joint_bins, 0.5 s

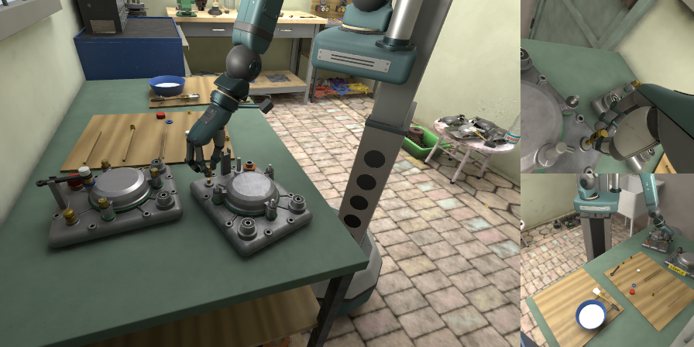R joints -73 52 107 -16 0, 213 546 883, 0 0 -100, 29 96 0, 8, tips 15 36 124, 25 57 126, 6 60 125. Torso joints 747. Base. Camera -133 946 1251, 38 -71 -59, -86 -50 6

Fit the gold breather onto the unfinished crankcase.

129 134 133 107 135 0 128 128 128 128 128 128 128 128 128 128 128 128 128
